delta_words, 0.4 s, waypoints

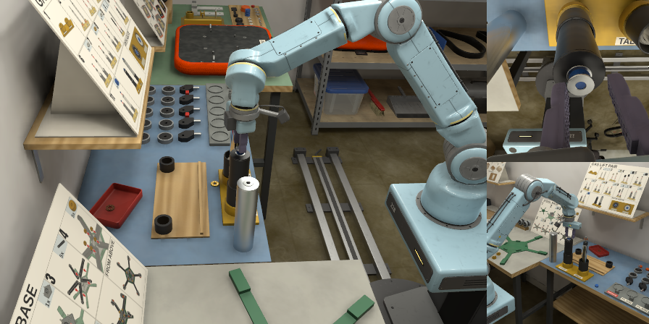R 33 628 910, 0 100 0, -30 0 96, 33. Camera 848, 3 59 80, 100 -6 0

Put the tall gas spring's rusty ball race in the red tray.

R right 1 up 47 away 21
